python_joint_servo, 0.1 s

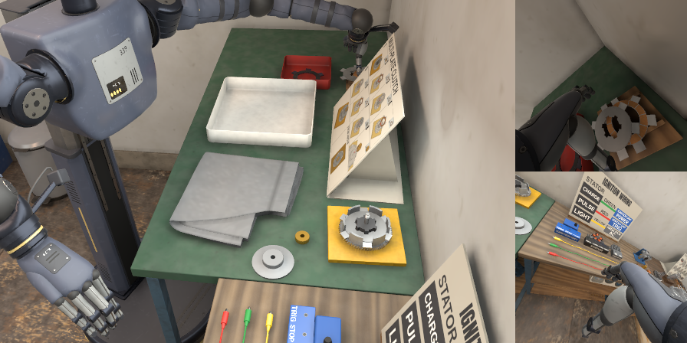R joints -4 142 -34 123 -17 3 148, 415 -447 1052, 0 0 -100, 100 0 0, 96, tips 15 -12 123, 21 106 124, 4 106 125, -13 107 122, -28 104 102. L joints 63 69 -71 53 49 -84 99, 453 741 916, 0 0 -100, 36 -93 0, 96, tips 15 34 109, 21 -128 109, 4 -128 111, -13 -128 108, -29 -121 88. Torso joints 724. Camera 892 -688 1705, -39 65 -65, 87 49 -4
right.servo_j([-0.062, 2.478, -0.601, 2.155, -0.302, 0.061, 2.580])
right.gripper.move(0.096)
right.move_thumb(0.015, -0.012, 0.123)
right.move_index(0.021, 0.106, 0.124)
right.move_middle(0.004, 0.106, 0.125)
right.move_ring(-0.013, 0.107, 0.122)
right.move_little(-0.028, 0.104, 0.102)
left.servo_j([1.104, 1.208, -1.242, 0.919, 0.864, -1.460, 1.732])
left.gripper.move(0.096)
left.move_thumb(0.015, 0.034, 0.109)
left.move_index(0.021, -0.128, 0.109)
left.move_middle(0.004, -0.128, 0.111)
left.move_ring(-0.013, -0.128, 0.108)
left.move_little(-0.029, -0.121, 0.088)
torso.move(0.724)

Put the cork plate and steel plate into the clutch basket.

right.servo_j([-0.064, 2.478, -0.599, 2.154, -0.302, 0.061, 2.581])
left.servo_j([1.107, 1.160, -1.253, 0.848, 0.842, -1.458, 1.700])
left.move_thumb(0.015, 0.030, 0.112)
left.move_index(0.021, -0.124, 0.113)
left.move_middle(0.004, -0.123, 0.114)
left.move_ring(-0.013, -0.124, 0.111)
left.move_little(-0.028, -0.120, 0.090)
